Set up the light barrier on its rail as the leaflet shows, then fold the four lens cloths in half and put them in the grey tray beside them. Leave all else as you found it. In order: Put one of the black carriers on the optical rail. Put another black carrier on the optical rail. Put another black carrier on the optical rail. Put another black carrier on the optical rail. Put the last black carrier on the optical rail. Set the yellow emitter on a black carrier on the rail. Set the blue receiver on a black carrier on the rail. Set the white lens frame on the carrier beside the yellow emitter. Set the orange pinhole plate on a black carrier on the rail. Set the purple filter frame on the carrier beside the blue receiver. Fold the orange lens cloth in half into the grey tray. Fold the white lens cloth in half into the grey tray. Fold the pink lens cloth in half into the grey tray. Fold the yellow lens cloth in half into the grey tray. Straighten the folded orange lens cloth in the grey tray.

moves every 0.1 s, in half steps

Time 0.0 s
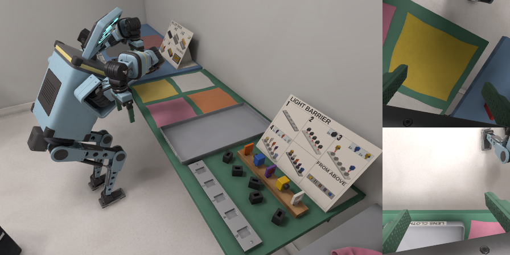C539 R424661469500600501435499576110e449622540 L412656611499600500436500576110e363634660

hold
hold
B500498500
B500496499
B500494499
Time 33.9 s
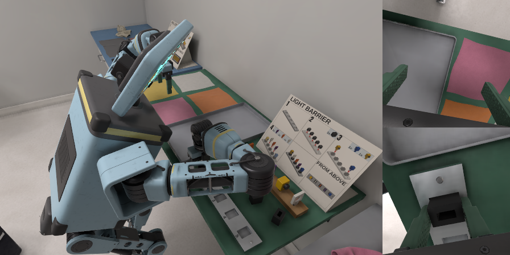C539 R508702430500600500588500547044e546635364 L466642500500600500454500589110e417617552

R500510498
R500504498
R500498500
R500496500
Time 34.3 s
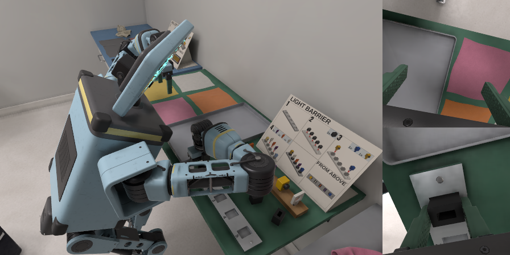C539 R508702430500600500588500547044e546635364 L466642500500600500454500589110e417617552

R500494500
hold
hold
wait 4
R500504500
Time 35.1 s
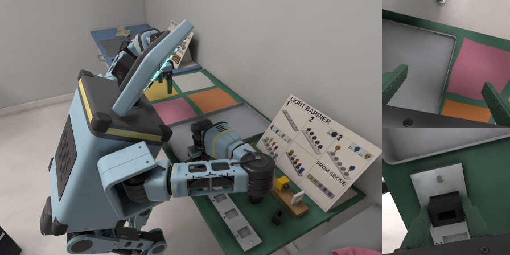C539 R508702430500600500588500547044e546634363 L466642500500600500455500589110e417617552

R500506500
R500506500
R500504500
R500500500
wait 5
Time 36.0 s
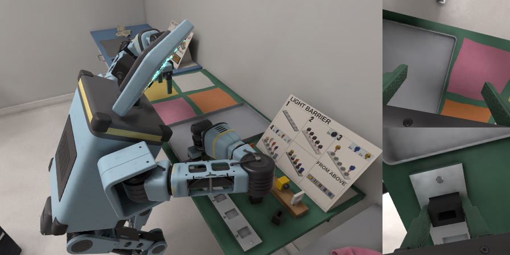C539 R508702430500600500588500547044e546635364 L466642500500600500454500589110e417617552

R500500500500500500519
hold
hold
hold
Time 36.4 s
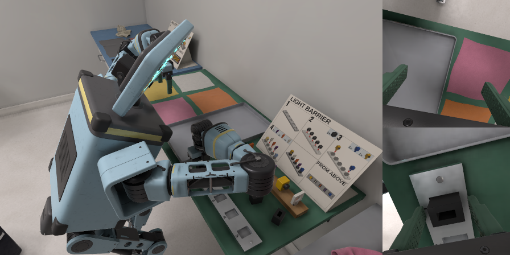C539 R508702430500600500588500547063e546635364 L466642500500600500454500589110e417617552

hold
R500496500
R500488500
R500476500
R502466500500502500500
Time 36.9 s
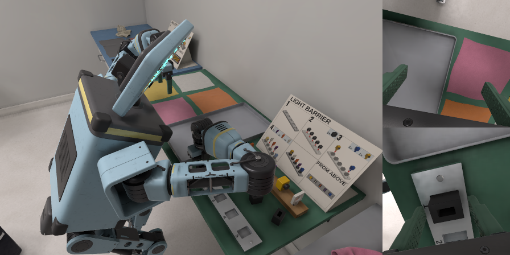C539 R508700430500600500588500547063e546633363 L466642500500600500454500589110e417617552

R518464499500508500500
R536470498500514500500
R548480499500520500500
R555486500500524500500
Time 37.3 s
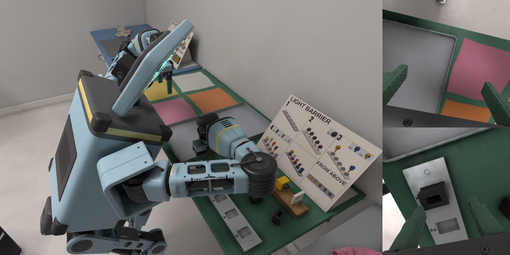C539 R515693430500600500592500538063e546630359 L466642500500600500454500589110e417617552

R556490497500526500500
R556494497500526500500
R556498497500524498500
R556502497500522498500e499496482
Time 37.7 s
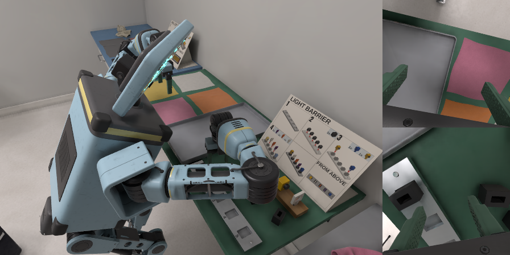C539 R527692429500600500598500520063e545631354 L466642500500600500454500589110e417617552

R558504497500522500500e498496488
R556504497500522500500
R556508497500520500500
R554514498500518498500
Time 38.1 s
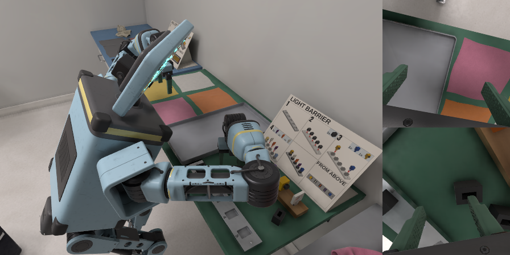C539 R540693429499600500600501504063e545631352 L466642500500600500454500589110e417617552

R546524497500516498500
R536532498500512500500
R520538499500506500500
R506538501
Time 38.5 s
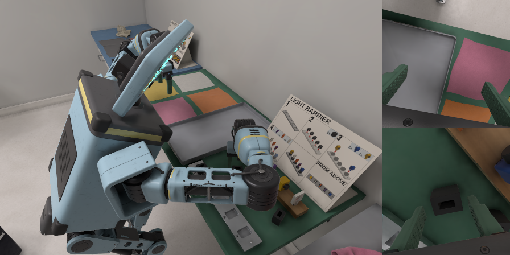C539 R548699428499600500600501495063e545634352 L466642500500600500454500589110e417617552

R500528500
R500518498
hold
R500502500
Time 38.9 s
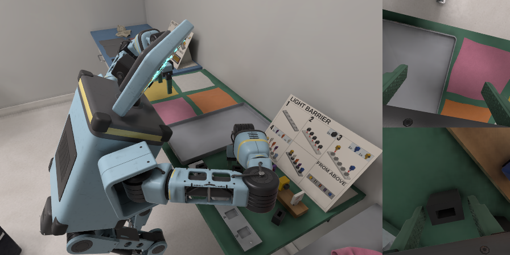C539 R548704428500600500600500495063e545637352 L466642500500600500454500589110e417617552

hold
hold
R500500500500500500494
hold
R500500500500500500494
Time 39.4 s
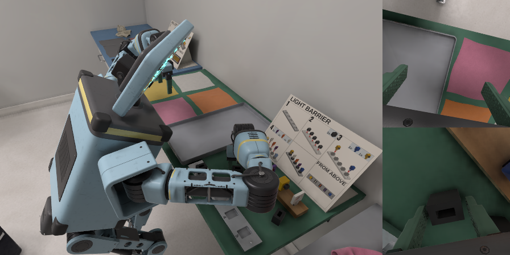C539 R548704428500600500600500495057e545637352 L466642500500600500454500589110e417617552

hold
R500500500500500500494
hold
R500500500500500500494
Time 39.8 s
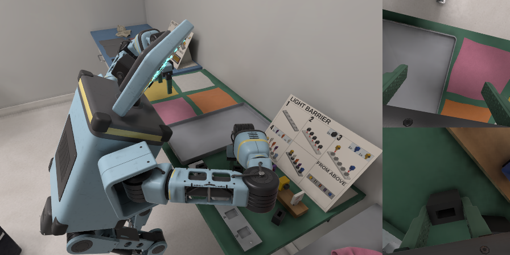C539 R548704428500600500600500495045e545637352 L466642500500600500454500589110e417617552

hold
R500500500500500500494
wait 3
R500498500
R500494500
R500484500
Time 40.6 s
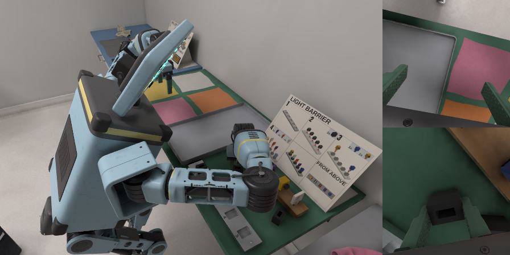C539 R548703428500600500600500495044e545637352 L466642500500600500454500589110e417617552

R500472500
R496462499500498500500
R489456496500494500500
R478460489500488500500e496472488
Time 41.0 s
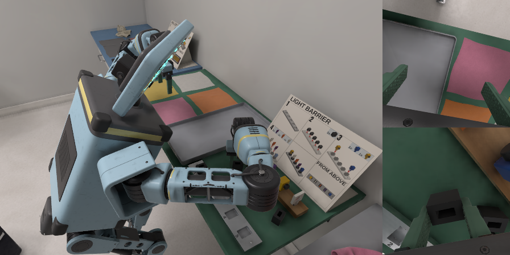C539 R546694427500600500600500498044e545633351 L466642500500600500454500589110e417617552

R465472481500480500500e495476483
R456484474500474500500e496494474
R455494472500470502500e496500474
R456498474500470502500
